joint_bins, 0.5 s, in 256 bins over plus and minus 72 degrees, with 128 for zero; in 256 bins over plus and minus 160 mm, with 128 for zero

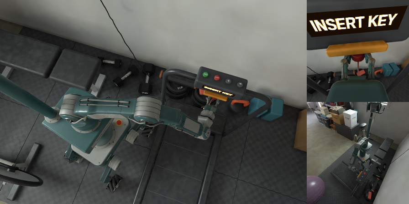R joints 66 62 78 102 80 39, 457 -517 903, 99 14 -1, 14 -99 -1, 30. Base. Camera -36 -465 2000, 26 17 -95, 53 -85 -1

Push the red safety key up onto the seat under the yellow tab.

128 128 128 128 128 128 74 128 128 128
